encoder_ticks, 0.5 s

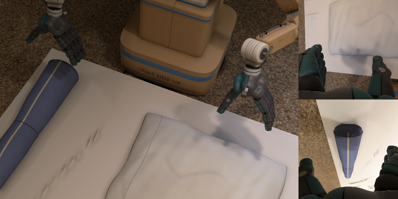R joints 6 51 115 42 -73 -68, 492 -420 319, 31 1 -95, 0 100 1, 156, tips 0 -123 161, 43 121 166, 14 121 166, -14 121 166, -43 121 166. L joints 11 50 123 29 -88 115, 507 430 378, 34 20 -92, 1 -98 -21, 156, tips 0 97 180, 43 -93 183, 14 -93 183, -14 -93 183, -43 -93 183. Torso joints 82. Camera 1447 353 1673, -54 -18 -82, -38 92 5
2114,2627,3354,2521,1214,1272,156,0,-123,161,43,121,166,14,121,166,-14,121,166,-43,121,166,2169,2615,3450,2381,1041,3356,156,0,97,180,43,-93,183,14,-93,183,-14,-93,183,-43,-93,183,82

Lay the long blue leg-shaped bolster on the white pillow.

2112,2693,3393,2541,1255,1328,156,0,-124,161,43,121,166,14,121,166,-14,121,166,-43,121,166,2170,2693,3490,2416,1074,3426,156,0,97,180,43,-93,183,14,-93,183,-14,-93,183,-43,-93,183,32
